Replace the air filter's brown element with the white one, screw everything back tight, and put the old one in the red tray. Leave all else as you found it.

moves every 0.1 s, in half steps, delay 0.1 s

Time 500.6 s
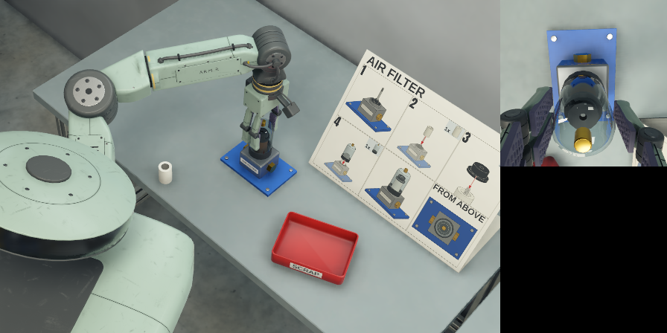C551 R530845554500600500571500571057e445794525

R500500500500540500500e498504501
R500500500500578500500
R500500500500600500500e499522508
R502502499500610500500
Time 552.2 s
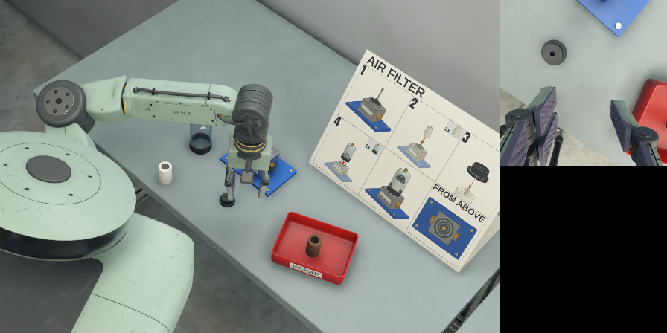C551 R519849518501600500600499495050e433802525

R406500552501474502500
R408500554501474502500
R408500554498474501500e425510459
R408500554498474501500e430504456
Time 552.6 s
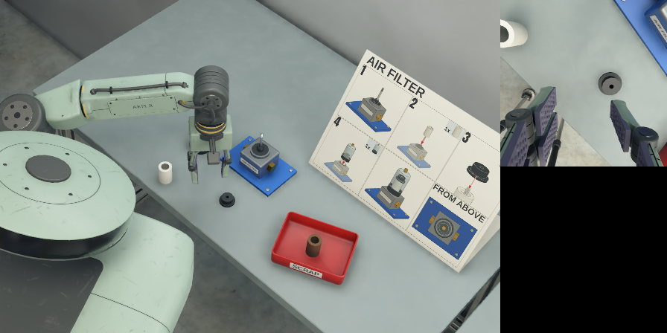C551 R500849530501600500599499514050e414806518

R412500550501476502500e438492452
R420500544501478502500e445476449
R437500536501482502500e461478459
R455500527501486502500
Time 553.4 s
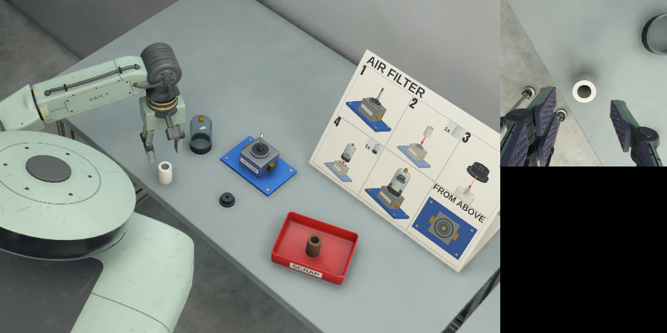C551 R477849542500600500594500535050e396804504

R502522499500500500494
R502544499
R503562500500498500500
R503568500e496528505
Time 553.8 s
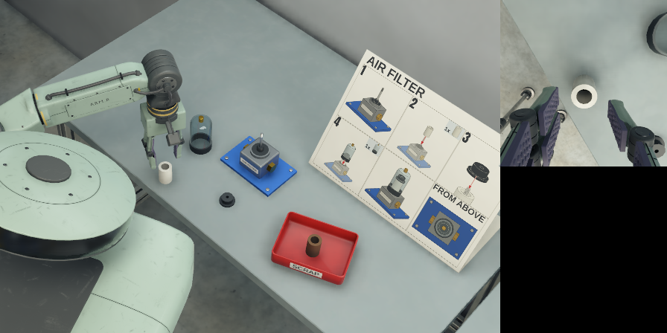C551 R477856542500600500593500536045e396808505

R502558499500498500500e497520502
R500538500
R500518500
hold
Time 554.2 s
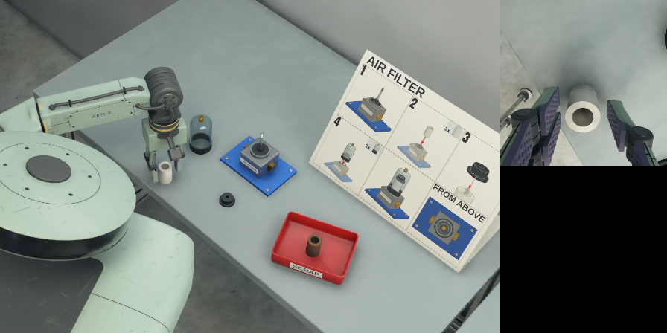C551 R478865542500600500593500537045e395811506

hold
hold
R500500500500500500477
hold
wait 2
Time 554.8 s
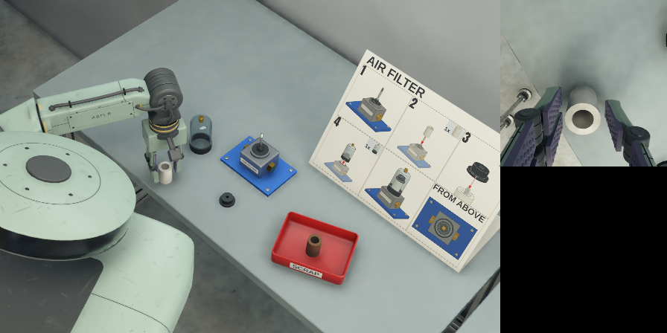C551 R477865542500600500593500537037e395811506

hold
hold
hold
R500500500500500500493
R500490500500500500504
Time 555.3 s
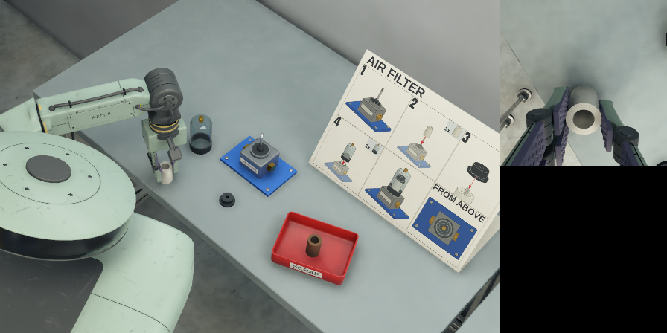C551 R478865542500600500593500537027e395811506

R500472500
R507448502500502500500
R518424504500504500500
R533416507498506501500e536454517
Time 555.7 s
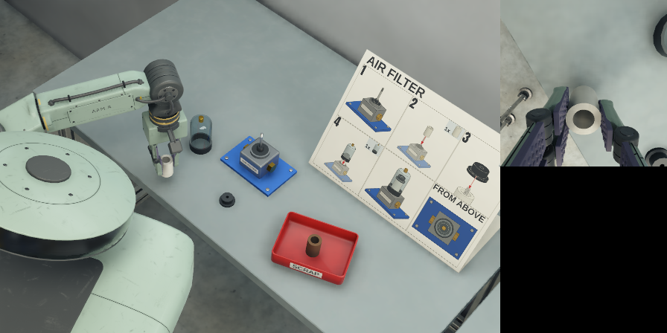C551 R478858543500600500593500536027e396809506

R551416511498506501500e554450527
R569430514500506500500e567456534
R583440519500506500500
R592456520500506500500
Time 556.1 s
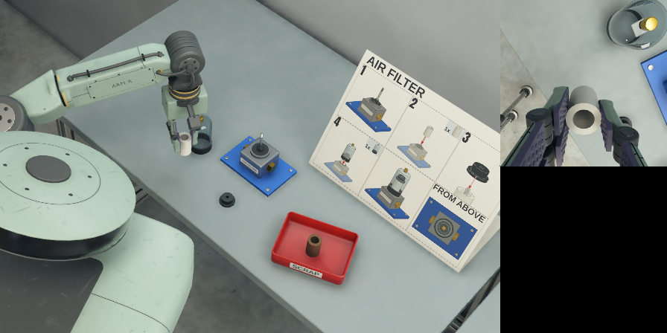C551 R490841545500600500595500532027e406799511

R594468520502506499500
R600478521502506499500e590482534
R604486523502506499500e597484531
R597494521502506499500e591492526
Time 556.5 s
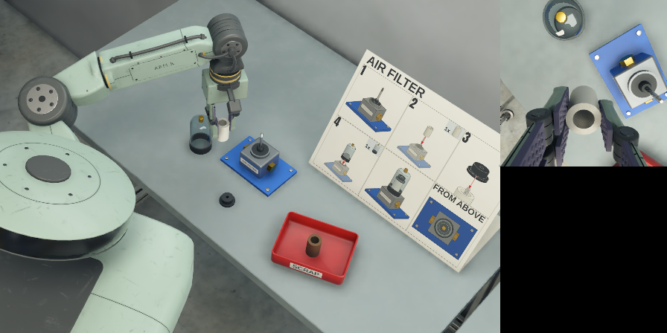C551 R514834550499600499596501527027e431794521

R586498519
R571500516502504499500
R549502510
R528502506502502499500
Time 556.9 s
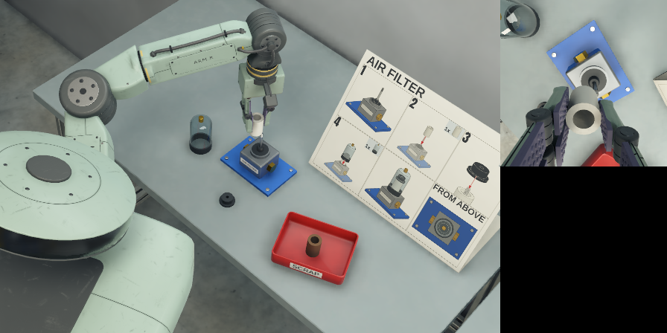C551 R528834553500600499597501524027e444794524

R511500504
R501500502
hold
hold
R497520500
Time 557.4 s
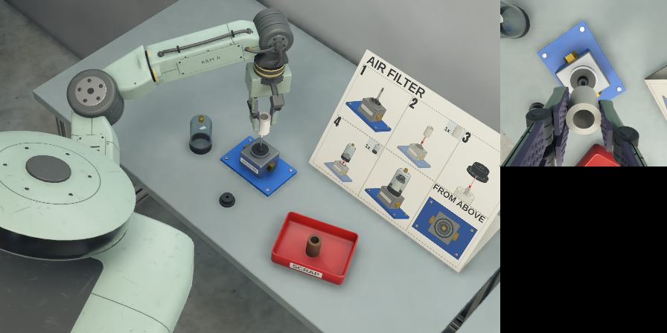C551 R530834554500600500597500524027e447794525

R497542500
R498558501e488522507
R500558500e489520506
R502546499e491518505
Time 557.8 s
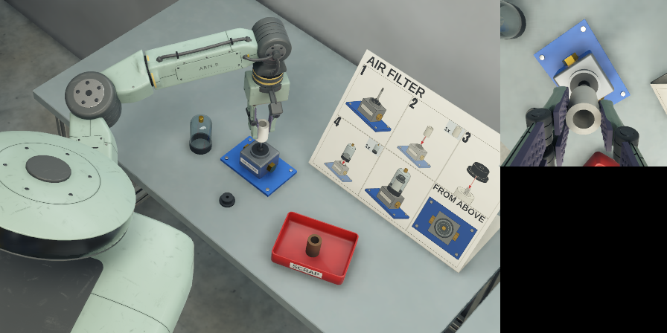C551 R530841554500600500597500524027e446797526

R500532500
R500520500
R499518498
hold
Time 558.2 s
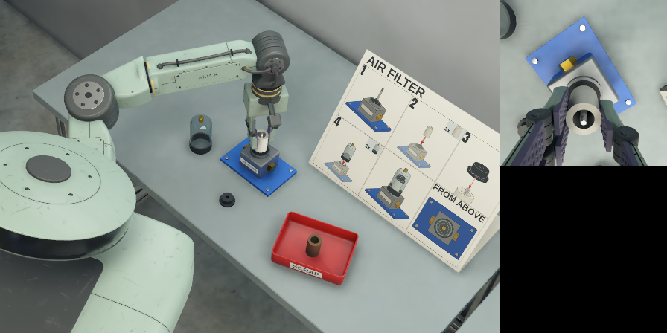C551 R530849554500600500597500524027e444800527

hold
R498502501500500500519
hold
R500502500
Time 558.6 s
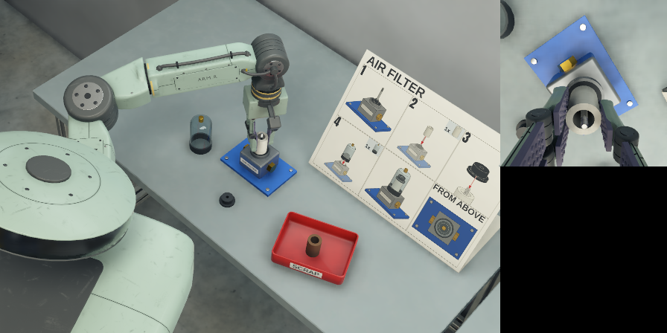C551 R530850554500600500597500524028e444801527

hold
hold
hold
R500496500
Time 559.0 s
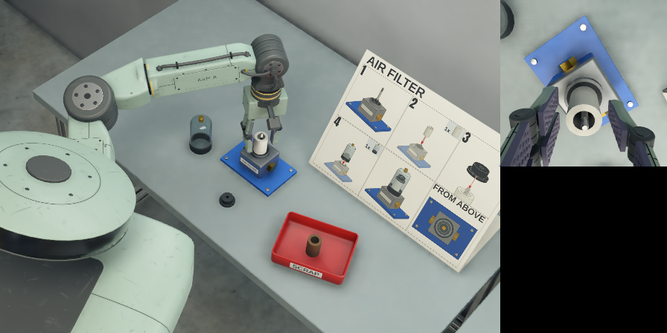C551 R530850554500600500597500524046e444801527

R500482500500496500500
R500466500500492500500
R500454500500488500500
R496452495500484500500
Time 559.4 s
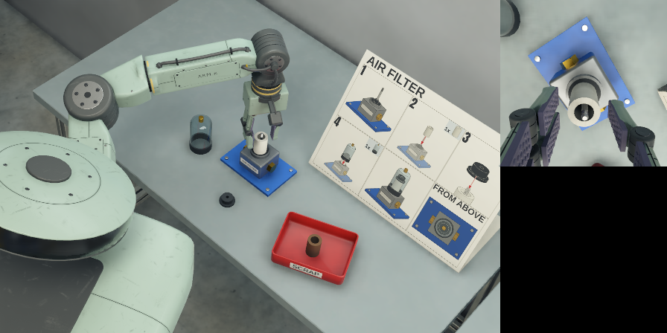C551 R530846554500600500596500527046e444800527

R486464478500478500500e485470487
R470482458500476500500e462474484
R455494436500476500500e440478478
R447506425500476500500e433484476
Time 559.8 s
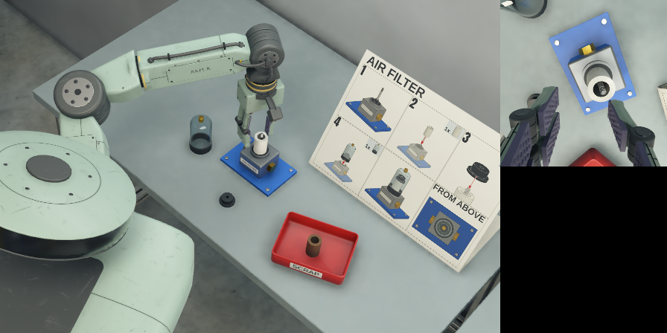C551 R525839548500600500591499542046e441794524

R446522420498474501500e430498478
R448536426498476501500e438530492
R461552444497478500500e453542501
R476560466497480500500
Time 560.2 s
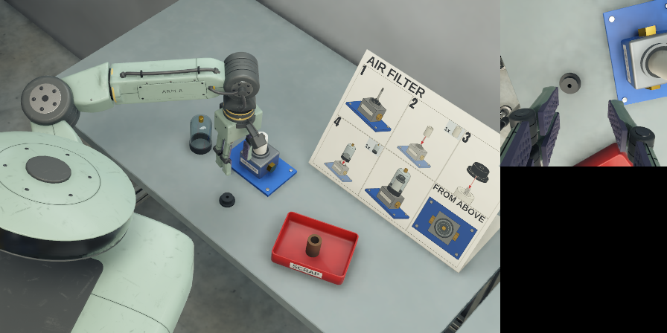C551 R514845532500600501582499558046e427795520

R488552481498484501500
R495538491498490501500
R499520498
hold
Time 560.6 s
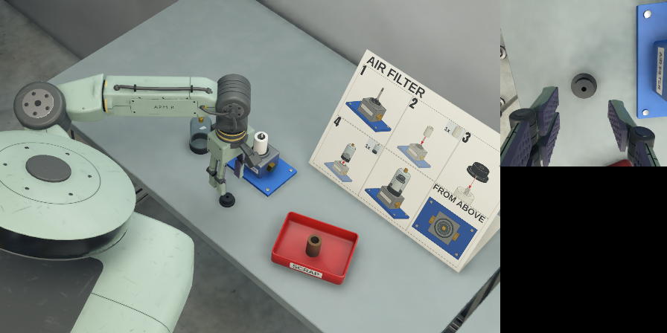C551 R512854528500600500576500565046e422799520

hold
hold
R502518499500498500496
R502538499
R503554500
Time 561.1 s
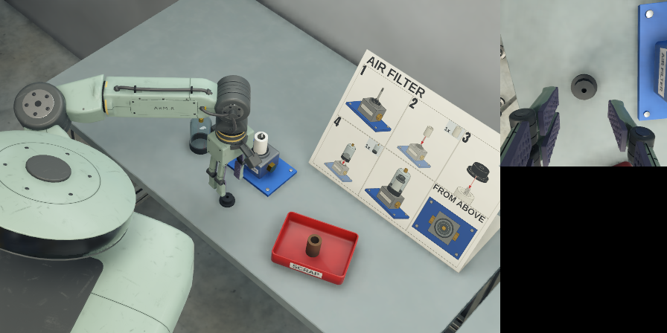C551 R512856528500600500575500566046e422801521

R501558502
R500550500
R500534500e498508501
R500516500e499498498
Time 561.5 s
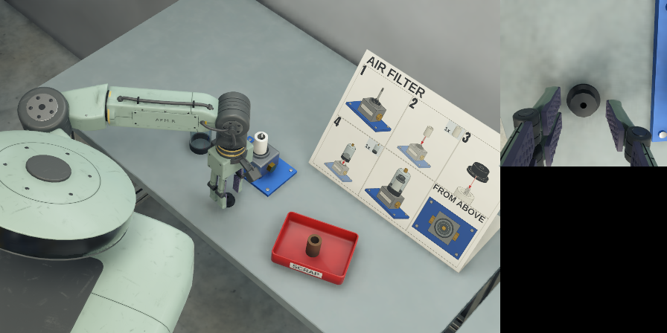C551 R513867528500600500575500566042e422806523

Re497500500
hold
hold
R500500500500498500474
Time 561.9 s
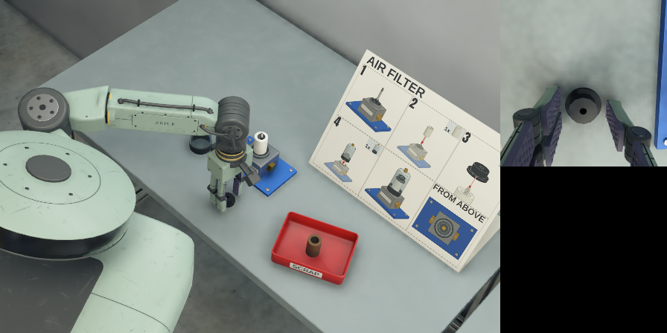C551 R513869528500600500575500566042e422806522

hold
hold
hold
hold
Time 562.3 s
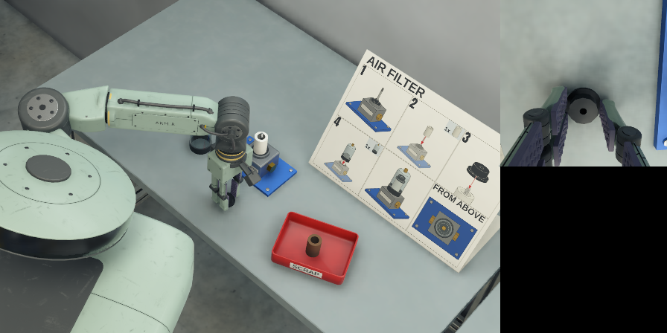C551 R513869528500600500575500567026e422806522

hold
hold
hold
R500496500
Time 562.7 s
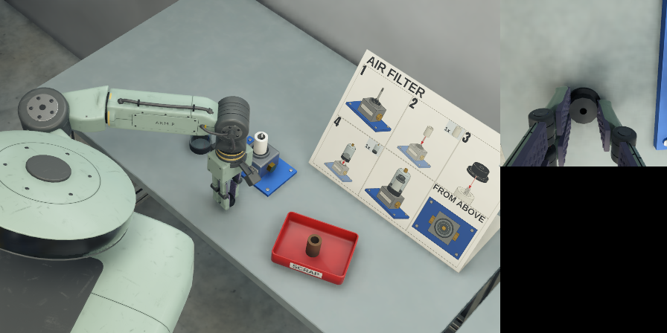C551 R513869528500600500575500567024e422806522

R501480502500494500500
R502456503500486500500
R503428508500476500500
R509406515500466500500
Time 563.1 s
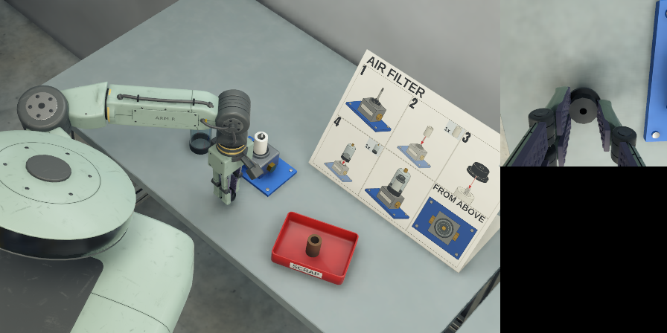C551 R513863529500600500570500572024e423804522

R519400528500458500500e527440486
R530408542500456500500e541442491
R542422561500452500500e557452499
R551444572500452500500e568468506
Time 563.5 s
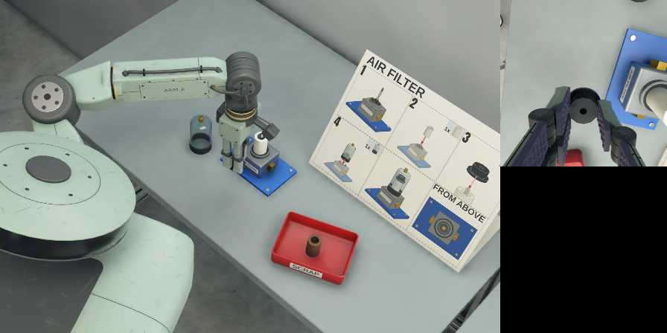C551 R518843536500600500545500589024e428793520

R554468577501456502500e574482511
R550486575503462500500e571494513
R537504555503472500500e549502510
R521514534502480499500e526506508
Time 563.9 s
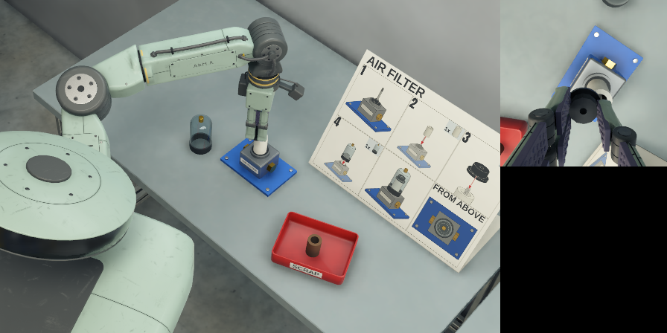C551 R528836551500600499516501599024e443789522

R509512515502490499500
R502506506
hold
R500502500
hold
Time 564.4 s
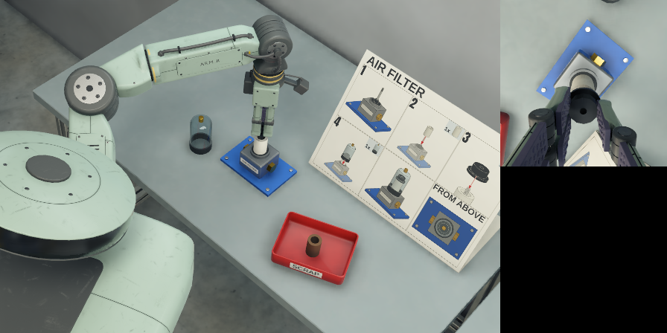C551 R530838554500600500510500599024e446790523

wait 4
R502502499
R502504499
R502506499
R500508500
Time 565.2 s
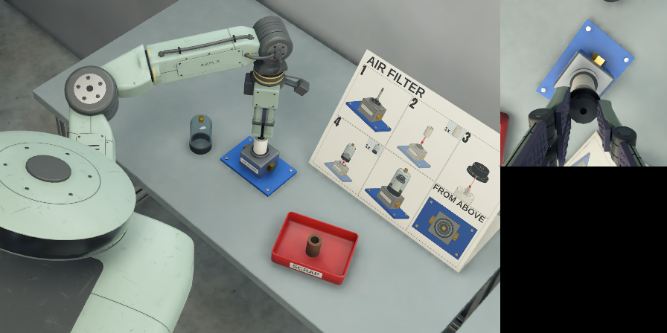C551 R530839554500600500510500599024e446790523

R500508500
R500508500
R500508500
R500508500
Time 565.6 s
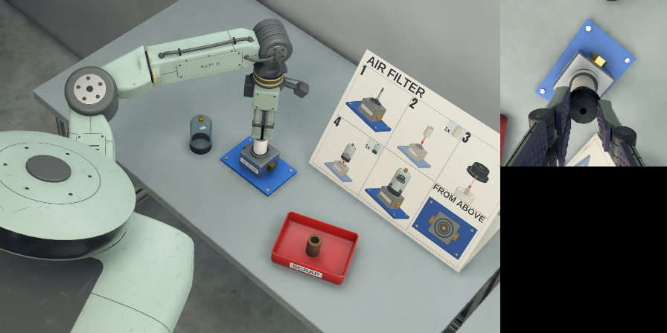C551 R530841554500600500510500599024e446791523

R500508500
R500508500
hold
hold
R500504500500536500500
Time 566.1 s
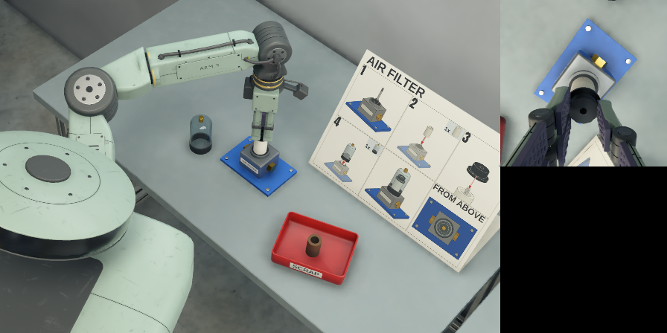C551 R530842554500600500510500599024e446791524

R502504499500574500500e498518507
R502504499500598500500
R502504499500606500500e500526510
R500504500500614500500
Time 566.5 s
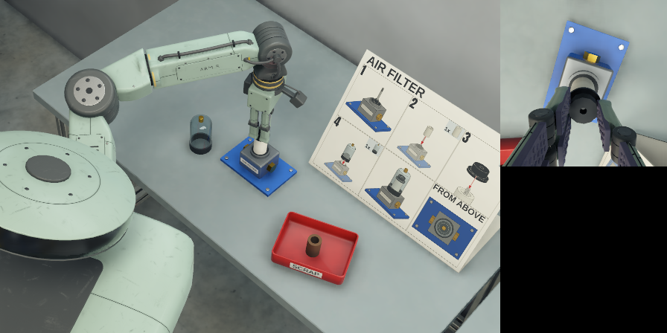C551 R530842554500600500559500581024e446796525

R500504500500614500500e500526510
R500504500500612500500
R500504500500616500500e502524509
R500504500500614500500
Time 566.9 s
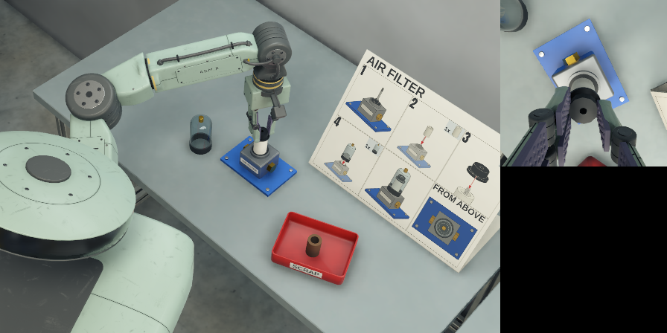C551 R530842554500600500597500523024e446800527

R500504500500614500500e503522508
R500502500500614500500
R500502500500612500500e499496498
R500502500498614501500e500490497
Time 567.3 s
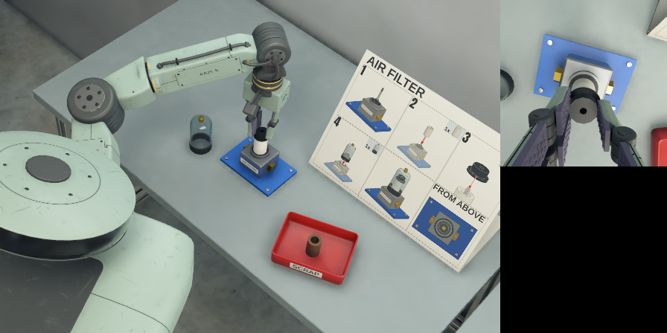C551 R530842554500600500577500436024e446804528

R500502500500614500500
R500502500500614500500e502510503
R500502500500614500500e500490497
R500502500500612500500e499492498
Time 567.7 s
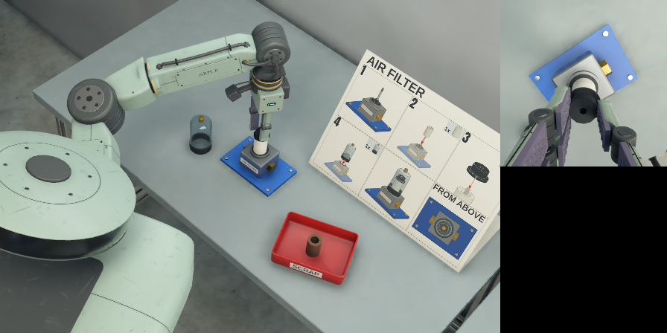C551 R530842554500600500505500400024e446803528

R500502500500610500500
R500502500500610500500e504502502
R500502500500614500490e500490497
R500502500500614500500
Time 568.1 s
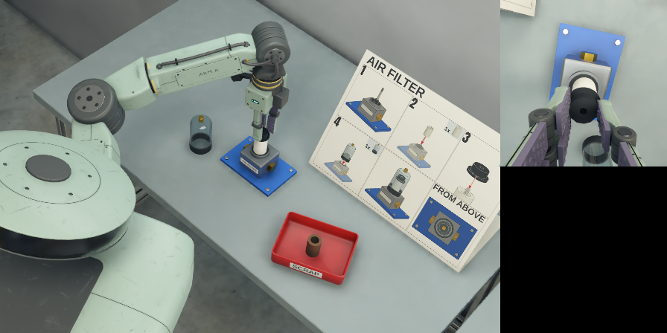C551 R530842554500600500439500421024e446804528

R502502499500612500500e502510503
R502502499500602500500e500492497
R502502499500588500500e499486496
R500502500500554500500
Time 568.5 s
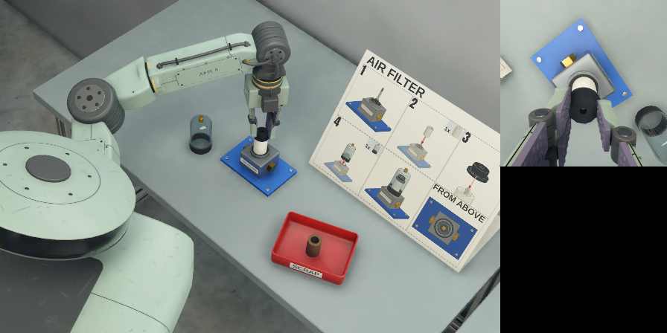C551 R530842554500600500400500497024e446803528

hold
hold
hold
R502502499500500500510
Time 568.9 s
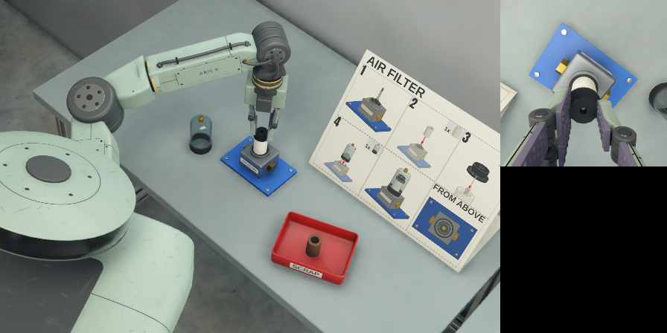C551 R530842554500600500401500513024e446803528

hold
R500500500
hold
R500498500500484500500
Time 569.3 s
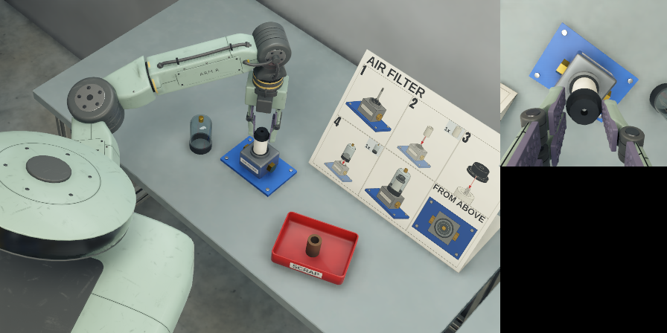C551 R530842554500600500401500513034e446803528

R500500500500456500500
R499500498500426500500e499484496
R499500498500406500500
R499500498500396500500e498474491
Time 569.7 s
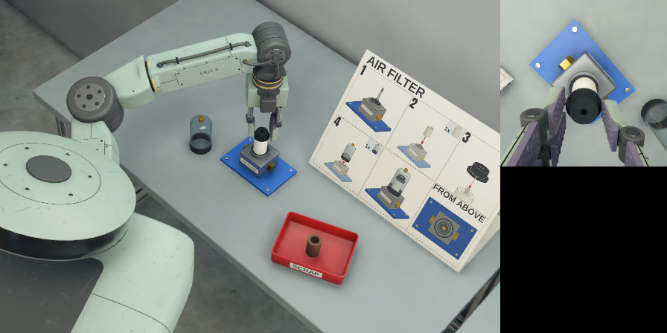C551 R530842554500600500401500484034e446802527

R502500499500390500500
R500500500500390500500e500472490
R502500499500388500500
R500500500500390500500
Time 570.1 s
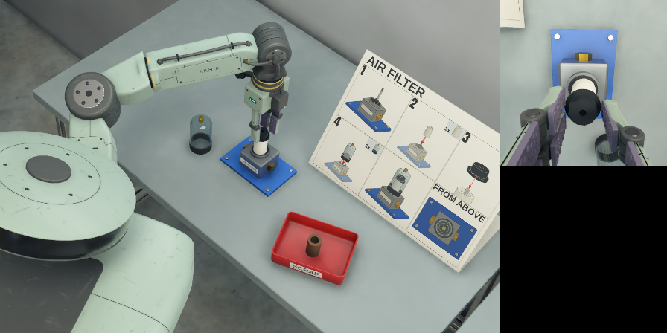C551 R530842554500600500441500419034e445797526

R500500500500390500500e499496498
R498500501500390500500
R500500500500390500500
R500500500500392500500e501504502
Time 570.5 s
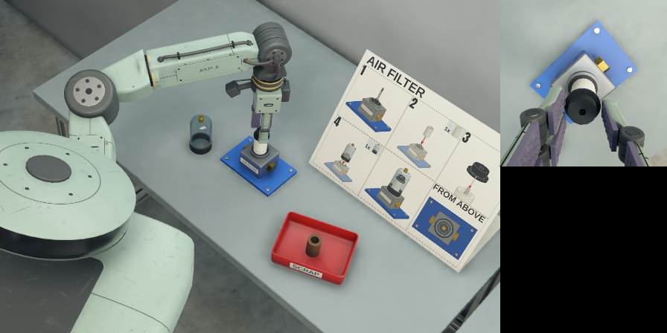C551 R530842554500600500518500402034e445794525

R502498499500392500500
R501500502500390500500e498506501
R501500502500392500500
R500500500500392500500
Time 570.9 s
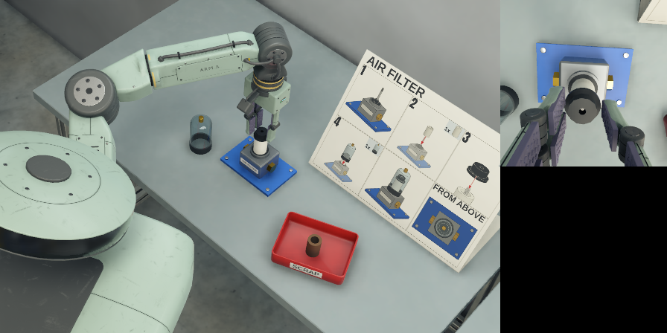C551 R530842554500600500588500452034e446794525

R500500500500388500500e500506503
R500500500500390500500
R501502502500392500500
R498500501500390500500e500500500
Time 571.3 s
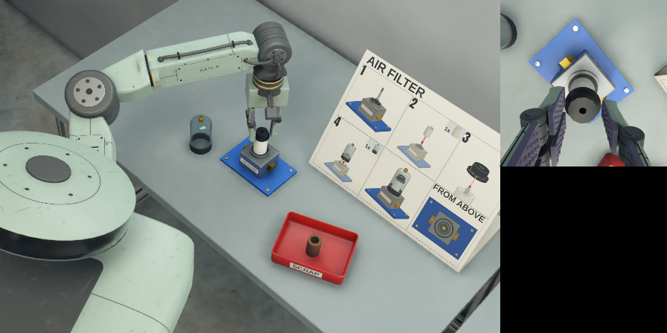C551 R530842554500600500595500530034e446794525

R500498500502390499500
R498500501500400500500
R500500500500414500500e499496498
R500500500500442500500e499512506
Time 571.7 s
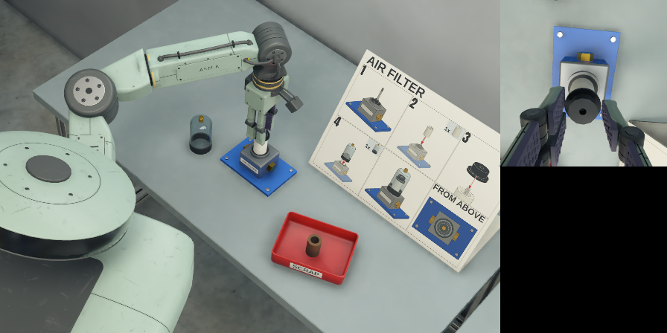C551 R530842554500600500549500587034e445793524

R500502500500472500500
R500500500500492500500
hold
hold
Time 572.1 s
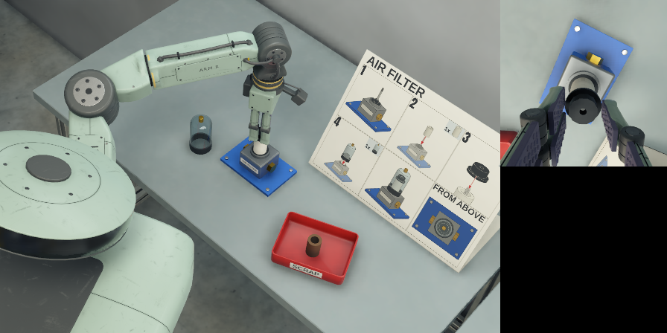C551 R530842554500600500531500595034e445795525

R500500500500500500482
hold
R500500500
hold
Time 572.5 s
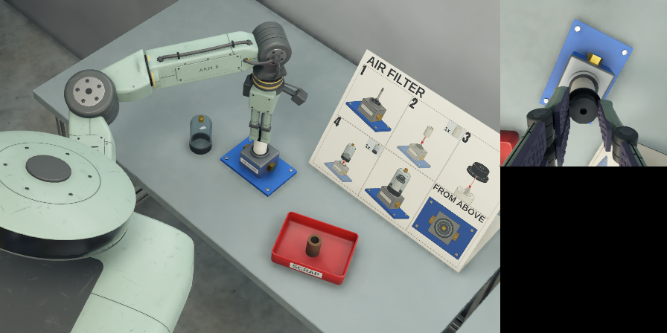C551 R530842554500600500530500595025e445794525

hold
hold
R500500500500520500500
R500500500500554500500
